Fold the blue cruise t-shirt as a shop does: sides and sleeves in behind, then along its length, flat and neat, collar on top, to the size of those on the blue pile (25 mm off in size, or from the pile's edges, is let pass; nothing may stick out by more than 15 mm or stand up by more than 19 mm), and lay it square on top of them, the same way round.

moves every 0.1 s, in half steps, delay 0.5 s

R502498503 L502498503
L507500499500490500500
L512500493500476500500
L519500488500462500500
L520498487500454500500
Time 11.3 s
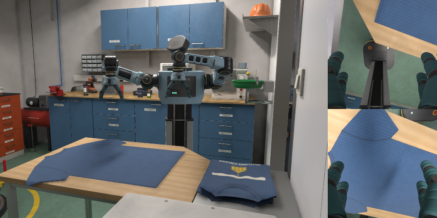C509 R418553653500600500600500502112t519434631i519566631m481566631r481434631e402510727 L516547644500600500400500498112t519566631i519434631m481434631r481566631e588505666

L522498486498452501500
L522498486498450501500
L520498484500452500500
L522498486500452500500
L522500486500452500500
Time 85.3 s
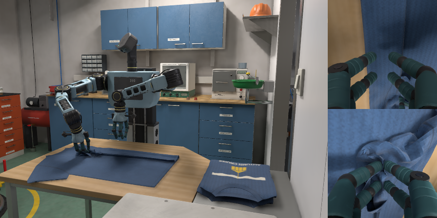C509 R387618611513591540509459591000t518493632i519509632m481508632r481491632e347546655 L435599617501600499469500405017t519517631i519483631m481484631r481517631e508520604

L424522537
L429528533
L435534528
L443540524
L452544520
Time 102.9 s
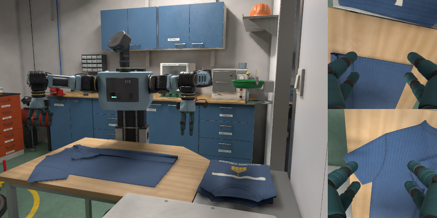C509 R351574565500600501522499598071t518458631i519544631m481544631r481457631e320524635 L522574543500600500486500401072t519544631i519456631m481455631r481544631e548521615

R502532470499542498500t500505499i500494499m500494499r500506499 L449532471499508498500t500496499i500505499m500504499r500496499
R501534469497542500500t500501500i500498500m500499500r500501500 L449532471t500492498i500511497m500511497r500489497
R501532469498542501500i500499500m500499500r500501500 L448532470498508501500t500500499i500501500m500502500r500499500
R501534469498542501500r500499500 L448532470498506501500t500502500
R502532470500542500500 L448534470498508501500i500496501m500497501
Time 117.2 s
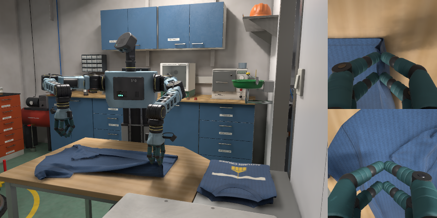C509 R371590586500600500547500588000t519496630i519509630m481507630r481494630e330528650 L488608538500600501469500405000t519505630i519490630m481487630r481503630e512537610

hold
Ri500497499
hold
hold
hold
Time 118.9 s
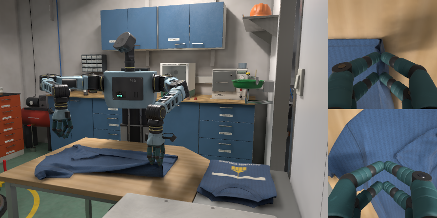C509 R370590581500600500547500588000t519496630i519509631m481507630r481494630e329528646 L488608538500600500469500405000t519505630i519490630m481487630r481503630e517535607

L512498541 B515497500
L511498537 B514498500
L510498533 B512498500
L508498529 B511498500
L507498525 B508499500
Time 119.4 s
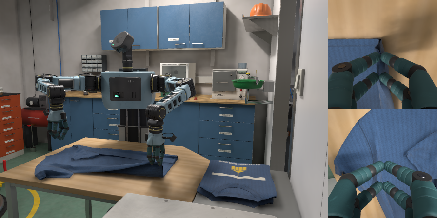C509 R367590573500600500547500588000t519496630i519509631m481507630r481494630e326528639 L488608537500600499469500405000t519505630i519490630m481487630r481503630e525533602

L505498519 B506499500
L506500513 B503499500
hold
L501498504
hold
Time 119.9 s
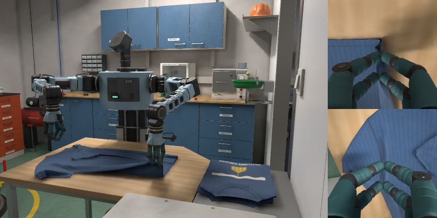C509 R366590567500600500547500588000t519496630i519509631m481507630r481494630e324528632 L488608538500600500469500405000t519505630i519490630m481487630r481503630e530531599

hold
hold
R498504494500504500500t500501500i500498499m500499499r500502499
R495510484500508500500t500491501i500506500m500508501r500492501
R492516473500514500500t500479501i500517500m500521501r500479501
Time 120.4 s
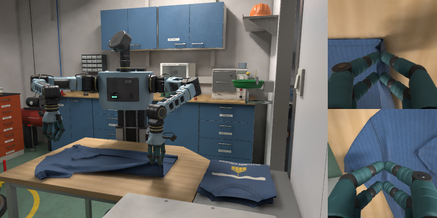C509 R365590566500600500547500588000t519496630i519509631m481507630r481494630e324528631 L488608539500600500469500405000t519505630i519490630m481487630r481503630e531531599

R490520467500516500500t500475501i500521501m500525501r500474501
R489524463500518500500t500482500m500519500
R488526459498520501500r500490499
R487528454497522500500m500503500
R486530453497524500500
R486530453497524500500m500499500r500501500
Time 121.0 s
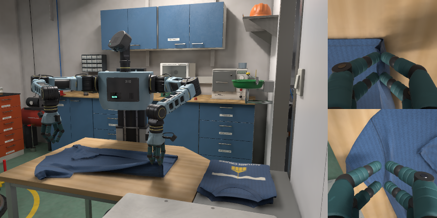C509 R364591564500600500550500587012t519487631i519515631m481514631r481487631e325529629 L488608539500600500469500405000t519505630i519490630m481487630r481503630e531531599

R486530453498524501500
R487530454498522501500
R487528454498522501500m500499500r500501500
R487526457498522501500
R488524461498520501500m500499500
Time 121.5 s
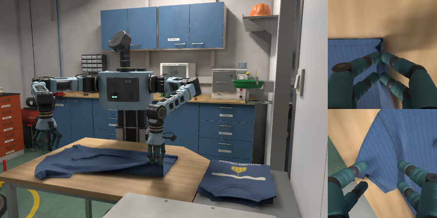C509 R362597555500600500562500579045t519469631i519531631m481532631r481468631e330531624 L488608538500600500469500405000t519505630i519490630m481487630r481503630e531531599

R488520466497518500500
R491518472497514500500
R494512482
hold
R500500500498502501500
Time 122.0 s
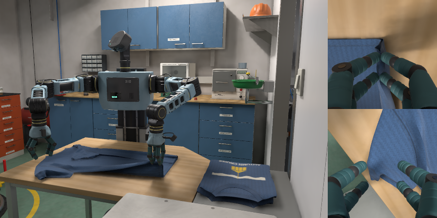C509 R359603545500600501574500568046t519469631i519531631m481531631r481469631e337535617 L488608538500600500469500405000t519505630i519490630m481487630r481503630e531531599

hold
hold
hold
R503510500500494500500t500502500i500497500m500497500r500503500
R507524499500488500500t500506499i500490498m500490498r500509499
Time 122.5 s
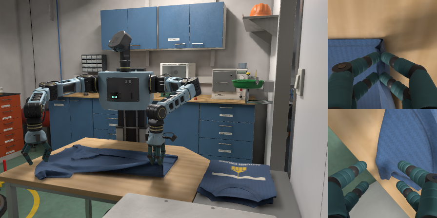C509 R357606539500600500580500561046t519469631i519531631m481531631r481469631e343537614 L488608538500600500469500405000t519505630i519490630m481487630r481503630e531531599

R510540500500480500500t500502499i500496499m500497499r500503499
R512548499500476500500t500507499i500489498m500490498r500510498
R513552497500474500500t500500501i500502501m500502501r500499501
R513554497500474500500
R513548497498476501500i500505501
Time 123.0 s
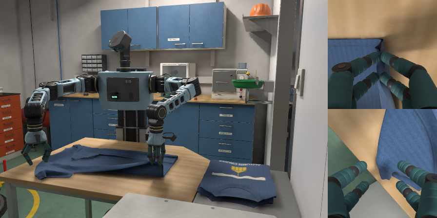C509 R357607539500600500579500561043t519470631i519530631m481530631r481470631e343537614 L488608538500600500469500405000t519505630i519490630m481487630r481503630e531531599

R512542499498478501500t500499500
R507530499
R504520502
R500512503
hold
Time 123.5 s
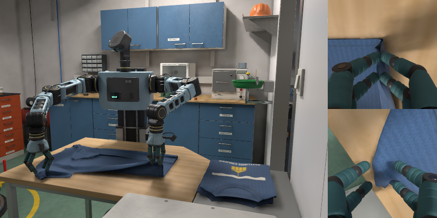C509 R359617538500600501568499574035t519474631i519525631m481526631r481475631e348542612 L488608538500600500469500405000t519505630i519490630m481487630r481503630e531531599

R500508503
R500506503500500500500
hold
hold
hold
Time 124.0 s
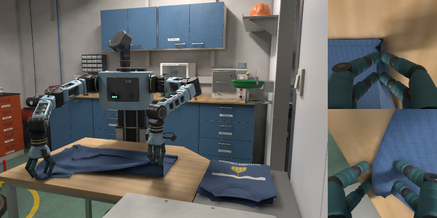C509 R361622537500600500562500579038t519473631i519527631m481527631r481474631e351546611 L489608539500600500469500405000t519505630i519490630m481487630r481503630e531531599

Ri500501500
Rt500505500i500495500m500496501r500506500
R501506504
R502506506t500505500i500495500r500506500
R501506507t500505500i500495500m500495500r500506500
R501506507t500505500i500495500m500495500r500506500
R501506507t500505500i500495500r500506500
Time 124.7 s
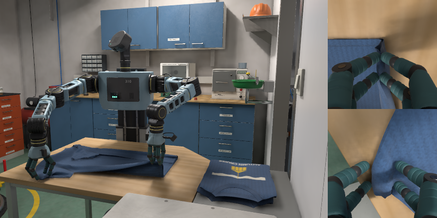C509 R361623537501600500561499579037t519473631i519527631m481527631r481474631e352546611 L488608539500600500469500405000t519505630i519490630m481487630r481503630e531531599

R501506507t500505500i500495500m500496501r500506500
Rt500505500i500495500m500496501r500506500
R502506506t500505500i500495500m500496501r500506500
Rt500506500i500495500m500495500r500506500
R501506507t500506500i500495500m500495500r500506500
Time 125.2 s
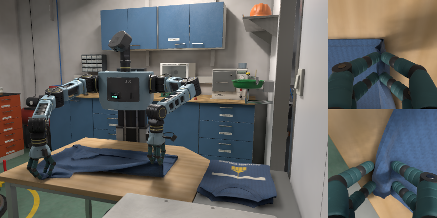C509 R361623538501600500561499579023t519481631i519520631m481523631r481482631e351546611 L489608539500600500469500405000t519505630i519490630m481487630r481503630e531531599

R501506507t500506500i500494500m500495500r500506500
Rt500506500i500494500r500506500
Rt500506499i500494499m500496500r500507499
Rt500507499i500498499m500496500
Rt500505498i500494498m500497499r500505497
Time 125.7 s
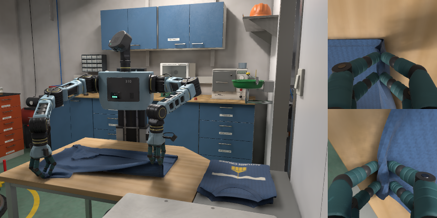C509 R362622539501600500561500579009t519489631i519514631m481519631r481490632e350546611 L489608539500600500469500405000t519505630i519490630m481487630r481503630e531531599

Rt500511494i500484493m500487495r500515492
Rt500517491i500474487m500478490r500523486
Rt500519489i500471484m500475488r500527483
Rm500475488r500526483
hold
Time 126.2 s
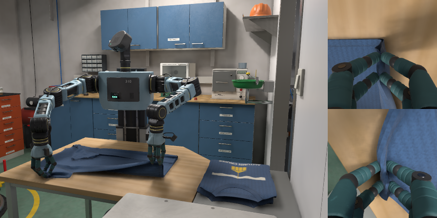C509 R362622539500600500561500579001t519494632i519511632m481515631r481496632e349545612 L489608539500600500469500405000t519505630i519490630m481487630r481503630e531531599

hold
R497494505500504500500
R495482507498506501500
R492466509498510501500
R493452511498510501500
R494440518500508500500
R496434521
R495432527
R497430528502496499500
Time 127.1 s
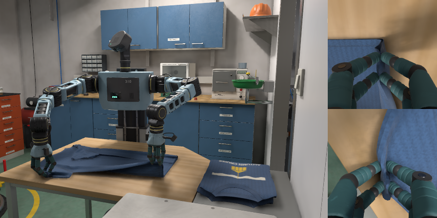C509 R362621540500600500563500578000t519495632i519511632m481514630r481498631e348545612 L488608538500600500469500405000t519505630i519490630m481487630r481503630e531531599

R499430534502492499500
R501432540502486499500
R503434543500484500500
R506440546501480502500
R507444548501480502500e473470524 Le498502497
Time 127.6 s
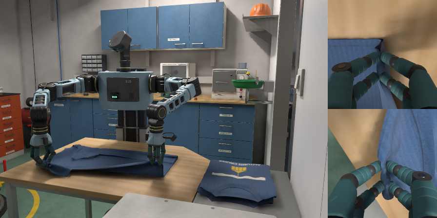C509 R361609543500600499566501575000t519495632i519511632m481514630r481498631e341539615 L488608538500600500469500405000t519505630i519490630m481487630r481503630e531531599

R508450549503478500500
R511458550502478499500
R513464549502478499500
R513468546502478499500
R511472543503480500500
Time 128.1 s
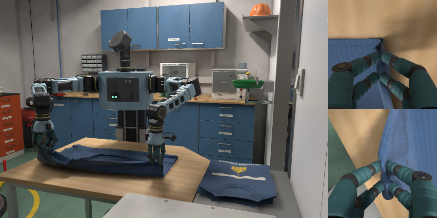C509 R361596551500600499558501581000t519495632i519511632m481514630r481498631e332533621 L488608538500600500469500405000t519505630i519490630m481487630r481503630e531531599

R510476538503482500500
R508480532503484500500
R506488523
R503494513500494500500
hold
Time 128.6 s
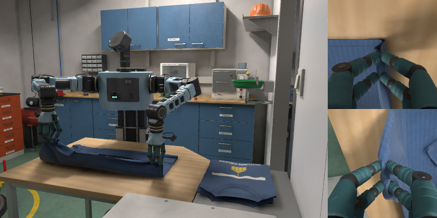C509 R364588560500600499545501589000t519495632i519511632m481514630r481498631e327528627 L488608538500600500469500405000t519505630i519490630m481487630r481503630e531531599

hold
R501498502
hold
hold
hold
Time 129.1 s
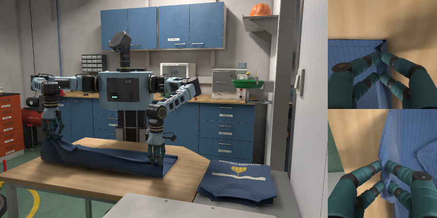C509 R365585565500600500538500593000t519495632i519511632m481514630r481498631e324527630 L488608538500600500469500405000t519505630i519490630m481487630r481503630e531531599

hold
R501498502
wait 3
L499498498 B498500500
L497498492 B495501500
L494498487 B492502500
L494498482 B490502500
L493498478 B489502500
L491500472 B487502500
L490500467 B485503500
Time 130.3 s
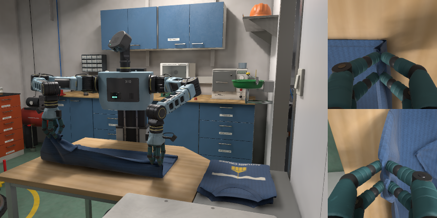C509 R365585565500600500537500593000t519495632i519511632m481514630r481498631e325527630 L488608538500600500469500405000t519505630i519490630m481487630r481503630e531531599

L488500466 B484503500
L488496466 B484503500
L488498466 B484503500
L487498464 B485503500
L488500466 B486503500
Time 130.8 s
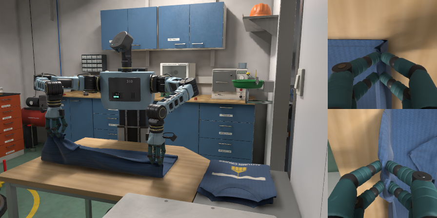C509 R367585570500600500537500593000t519495632i519511632m481514630r481498631e326527635 L489608539500600501469501405000t519505630i519490630m481487630r481503630e528532601

L490498467 B487503500
L492500473 B488503500
L494498479 B490502500
L495498484 B492501500
L496498488 B495501500
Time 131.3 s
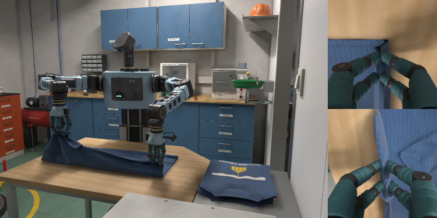C509 R370585578500600500537500593000t519495632i519511632m481514630r481498631e329527643 L489608539500600501469501405000t519505630i519490630m481487630r481503630e522534606

hold
L499500498
hold
hold
hold
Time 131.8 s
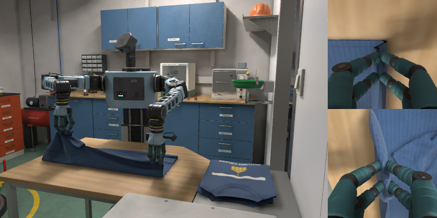C509 R371585583500600500537500593000t519495632i519511632m481514630r481498631e331527648 L489608539500600501469500405000t519505630i519490630m481487630r481503630e516536609

hold
hold
R503502510500494500500 L502500506497500500500
R506504521500488500500 L504500512496500501500
R509506531500480500500 L505500516494500502500
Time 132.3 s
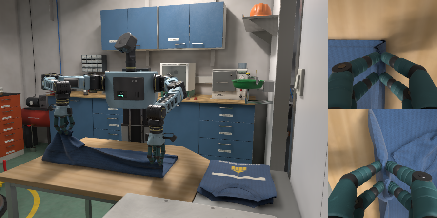C509 R372585583500600500537500593000t519495632i519511632m481514630r481498631e331527649 L488608538500600500469500405000t519505630i519490630m481487630r481503630e514537609

R510506538500476500500 L506500521492500503500
R511510543500474500500 L507500522491500502500
R512512544500472500500 L507502522490500503500
R511514547502470499500 L509502524490500503500
R514516550502468499500 L507504525491500505500
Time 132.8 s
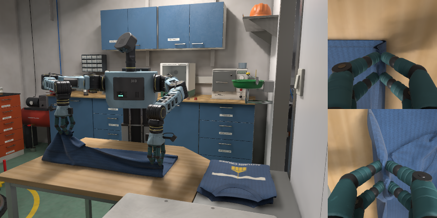C509 R372586585500600500534500594000t519495632i519511632m481514630r481498631e330527649 L489608539500600499469499405000t519505630i519490630m481487630r481503630e516536609

R514520553502464499500 L508504527491500505500
R514524553500464500500 L508506527488500504500
R515528552500462500500 L508506527488500504500
R515532552500462500500 L508510527488500504500
R515536552500462500500 L507512525488500504500
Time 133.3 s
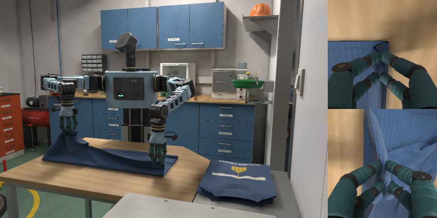C509 R374588593500600500515500599000t519495632i519511632m481514630r481498631e327528653 L490609543498600492469492405000t519505630i519490630m481487630r481503630e526534612

R514538550500462500500 L507514522488500504500
R514540547500464500500 L507514522488500504500
R513542546501464502500 L506516521488500504500
R511544543501466502500 L506518521490500503500
R511546540502468499500 L505518519490500503500
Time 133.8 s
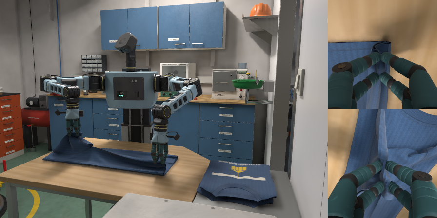C509 R377594603500600499489501599000t519495632i519511632m481514630r481498631e324530658 L491611547495599484470483406000t519505630i519490630m481487630r481503630e535533616

R511548537502470499500 L505518516490500503500
R510548535500472500500 L504516515491502505500
R508546532500474500500e502506499 L504516515491500505500
R508544529500478500500e500508500 L503514513492500503500
R507538525500480500500 L503514513492500503500
